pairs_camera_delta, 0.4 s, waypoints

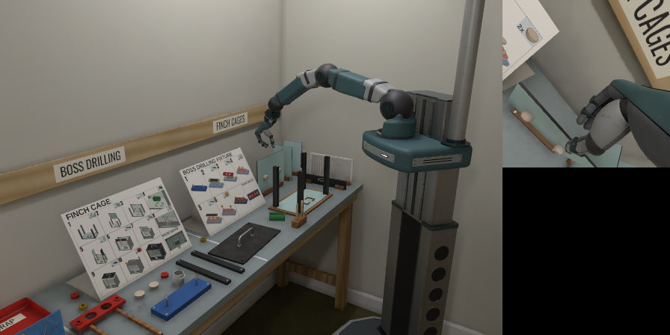R 77 -111 2099, 28 89 36, -82 3 57, 24, tips 15 7 125, 20 45 120, 4 46 118. Base. Camera 798, -2 -95 -31

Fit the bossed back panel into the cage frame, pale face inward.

position x=+10 y=+36 z=+23 rotation rx=+0.0 ry=+1.2 rz=+0.4 grip=+1 thumb thumb_x=+0 thumb_y=+0 thumb_z=+0 index index_x=+0 index_y=+0 index_z=+0 middle middle_x=+1 middle_y=+0 middle_z=+0 | base forward=+0 left=+0 turn_left=+0.0
